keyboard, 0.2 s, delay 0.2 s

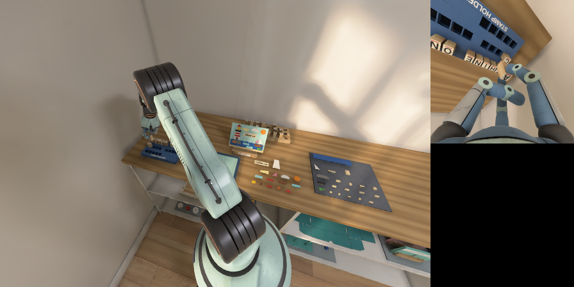R -359 604 650, -26 96 6, -95 -26 19, 26, tips 0 29 102, 15 8 150, -16 8 150. Base. Head -73 46. Camera 728, 0 72 70, 100 0 0

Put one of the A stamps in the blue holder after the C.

> x15
